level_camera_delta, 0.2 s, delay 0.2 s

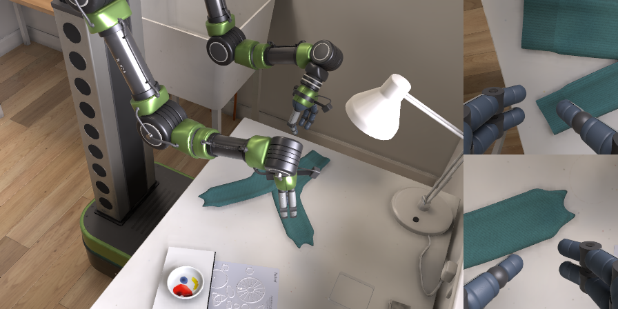R 194 988 821, 18 98 -11, -2 -11 -99, 32, tips 0 -25 146, 12 24 147, -12 24 147. L 257 988 1137, 0 100 0, -69 0 -73, 28, tips 0 23 145, 12 -22 146, -12 -22 146. Base. Camera 1191, 3 70 71, 100 -5 0

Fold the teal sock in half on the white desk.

R527519483504492508499t500500501i500500500m500500500 L533517479500499500501t500499500i500500500m500500500 B500500500
